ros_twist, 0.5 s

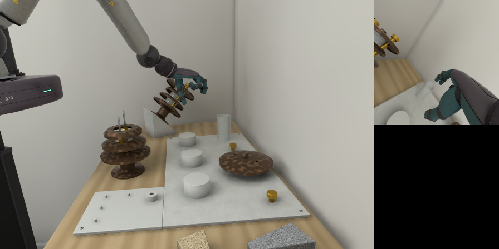R 505 432 1027, 24 23 -94, 65 69 33, 76, tips 15 1 125, 24 92 125, 6 92 125, -10 40 66, -21 39 60. Base. Camera 771 -494 1197, -29 91 -28, 95 29 -5

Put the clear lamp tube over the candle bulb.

twist: {linear: {x: 0.161, y: 0.105, z: -0.091}, angular: {x: -0.32, y: 0.25, z: 0.42}}
gripper: {position: 0.076}
thumb: {thumb_x: 0.000, thumb_y: 0.000, thumb_z: 0.000}
index: {index_x: 0.000, index_y: 0.000, index_z: 0.000}
middle: {middle_x: 0.000, middle_y: 0.000, middle_z: 0.000}
ring: {ring_x: 0.000, ring_y: 0.000, ring_z: 0.000}
little: {little_x: 0.000, little_y: 0.000, little_z: 0.000}
cmd_vel: {linear: {x: 0.000, y: 0.000}, angular: {z: 0.000}}
